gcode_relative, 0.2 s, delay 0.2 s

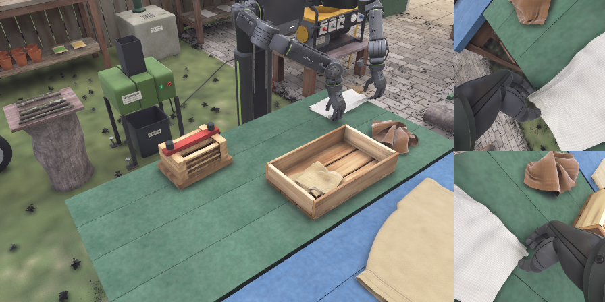R 587 -148 30, -44 -2 -90, 90 4 -44, 33, tips 12 17 104, 17 62 105, 3 62 105, -11 63 102, -24 65 92. L 586 96 31, -44 1 -90, -90 2 44, 32, tips 12 -17 104, 18 -62 105, 3 -62 105, -11 -63 102, -24 -64 92. Base. Camera 1434 -1239 858, -67 44 -60, 59 81 -6

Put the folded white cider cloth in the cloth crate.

T1 G91 G1 X2.8 Y-1.2 Z11.6 A0.2 B-1.0 C0.8 S32.9
T2 G91 G1 X4.7 Y2.2 Z16.8 A-0.3 B-2.6 C-2.6 S38.1
T2 M100 (thumb) 0.0 1.1 0.0
T2 M100 (index) 0.0 -1.0 0.0
T2 M100 (middle) 0.0 -1.0 0.0
T2 M100 (ring) 0.0 -1.0 0.0
T2 M100 (little) 0.0 -1.0 0.0
